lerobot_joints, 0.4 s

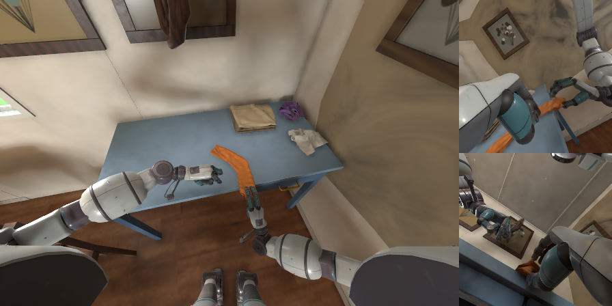R joints 15 36 -76 86 -122 -91 139, 419 -94 816, 98 21 5, -5 -1 100, 32, tips 22 31 153, 30 83 155, 6 84 154. L joints 25 53 -53 111 118 -30 -79, 450 54 876, 12 -56 -82, -17 80 -57, 0, tips 30 -55 100, 26 -60 154, 8 -55 93. Torso joints 569. Base. Head 0 52. Camera 101 0 1542, 61 0 -79, 0 -100 0
{"right_j1.pos": 14.5, "right_j2.pos": 35.9, "right_j3.pos": -76.1, "right_j4.pos": 85.7, "right_j5.pos": -121.9, "right_j6.pos": -91.0, "right_j7.pos": 138.9, "right_grip.pos": 27, "right_thumb_x.pos": 21.8, "right_thumb_y.pos": 31.2, "right_thumb_z.pos": 153.0, "right_index_x.pos": 29.9, "right_index_y.pos": 83.0, "right_index_z.pos": 154.5, "right_middle_x.pos": 6.3, "right_middle_y.pos": 83.7, "right_middle_z.pos": 154.5, "left_j1.pos": 25.0, "left_j2.pos": 53.5, "left_j3.pos": -52.6, "left_j4.pos": 111.5, "left_j5.pos": 118.2, "left_j6.pos": -29.9, "left_j7.pos": -78.9, "left_grip.pos": 0, "left_thumb_x.pos": 30.0, "left_thumb_y.pos": -54.5, "left_thumb_z.pos": 99.8, "left_index_x.pos": 25.9, "left_index_y.pos": -60.3, "left_index_z.pos": 153.8, "left_middle_x.pos": 8.4, "left_middle_y.pos": -54.6, "left_middle_z.pos": 93.1, "t1.pos": 568.9, "forward.pos": 0.0, "left.pos": 0.0, "turn_left.pos": 0.0, "pan.pos": 0.1, "tilt.pos": 52.1}

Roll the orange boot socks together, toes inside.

{"right_j1.pos": 13.9, "right_j2.pos": 37.2, "right_j3.pos": -76.1, "right_j4.pos": 88.4, "right_j5.pos": -119.3, "right_j6.pos": -87.5, "right_j7.pos": 137.5, "right_grip.pos": 15, "right_thumb_x.pos": 21.8, "right_thumb_y.pos": 37.4, "right_thumb_z.pos": 153.1, "right_index_x.pos": 29.9, "right_index_y.pos": 74.6, "right_index_z.pos": 154.6, "right_middle_x.pos": 6.1, "right_middle_y.pos": 75.2, "right_middle_z.pos": 154.5, "left_j1.pos": 25.0, "left_j2.pos": 53.5, "left_j3.pos": -52.7, "left_j4.pos": 111.5, "left_j5.pos": 118.2, "left_j6.pos": -29.9, "left_j7.pos": -78.9, "left_grip.pos": 0, "left_thumb_x.pos": 30.2, "left_thumb_y.pos": -54.9, "left_thumb_z.pos": 99.9, "left_index_x.pos": 25.9, "left_index_y.pos": -59.7, "left_index_z.pos": 154.3, "left_middle_x.pos": 8.4, "left_middle_y.pos": -54.3, "left_middle_z.pos": 93.3, "t1.pos": 568.9, "forward.pos": 0.1, "left.pos": 0.0, "turn_left.pos": 0.0, "pan.pos": 0.2, "tilt.pos": 52.1}
